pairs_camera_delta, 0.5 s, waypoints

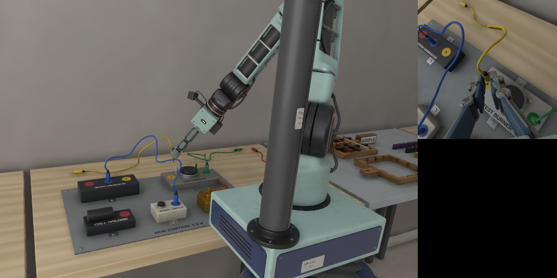R -99 38 1158, -62 68 38, 23 -31 92, 11. Base. Camera 524, 6 -95 -31

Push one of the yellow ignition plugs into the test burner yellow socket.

position x=-2 y=+26 z=+0 rotation rx=-0.1 ry=-0.4 rz=+3.6 grip=-11 | base forward=+0 left=+0 turn_left=+0.0
